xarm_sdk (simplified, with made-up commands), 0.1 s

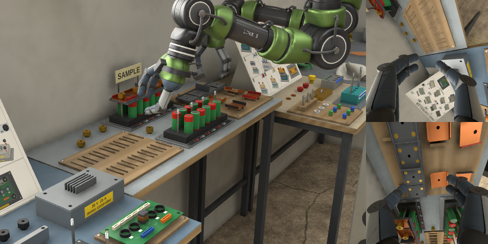R 515 -165 961, 0 0 -100, -100 9 0, 78, tips 0 -49 146, 12 47 147, -12 47 147. L 381 462 1062, 63 -11 -77, -57 60 -56, 34, tips 0 26 146, 12 -25 147, -12 -25 147. Base. Camera -234 1439 1463, 44 -82 -37, -88 -48 2
right.set_servo_cartesian([514.9, -164.7, 961.4, 179.8, 0.0, -95.0])
right.set_gripper_position(529)
right.move_thumb(0.0, -48.6, 145.7)
right.move_index(11.5, 47.0, 147.0)
right.move_middle(-11.5, 46.8, 147.2)
left.set_servo_cartesian([380.7, 461.8, 1062.0, -143.9, 18.8, -123.6])
left.set_gripper_position(229)
left.move_thumb(0.0, 26.0, 145.6)
left.move_index(11.5, -25.2, 147.2)
left.move_middle(-11.5, -25.0, 146.9)
base.move(0.0, 0.0, 0.0)

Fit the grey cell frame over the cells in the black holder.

right.set_servo_cartesian([543.5, -182.6, 934.7, 180.1, -0.2, -95.0])
right.set_gripper_position(576)
right.move_thumb(0.0, -52.6, 145.7)
right.move_index(11.5, 50.3, 147.0)
right.move_middle(-11.5, 50.4, 147.2)
left.set_servo_cartesian([380.6, 461.9, 1061.8, -143.9, 18.8, -123.6])
left.set_gripper_position(227)
left.move_index(11.5, -25.3, 147.2)
left.move_middle(-11.5, -25.1, 146.8)
base.move(-0.1, -0.2, 0.0)
